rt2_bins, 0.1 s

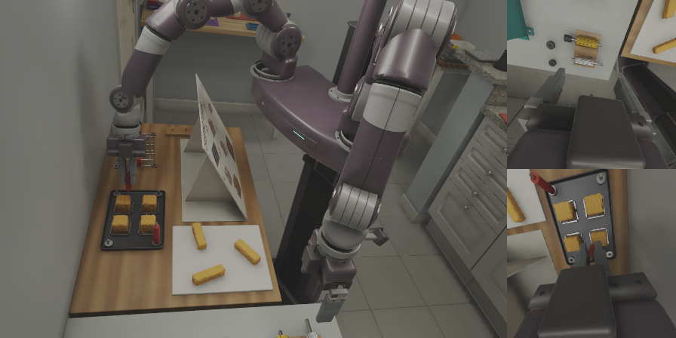R 514 -158 113, 11 27 -96, 92 -40 -1, 15. L 344 404 227, -1 0 -100, -40 -92 0, 94. Base. Camera 753 642 822, -51 -61 -61, -83 54 15

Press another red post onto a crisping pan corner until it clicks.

0 141 143 128 128 128 128 255 128 128 128 128 128 128 0 128 128 128
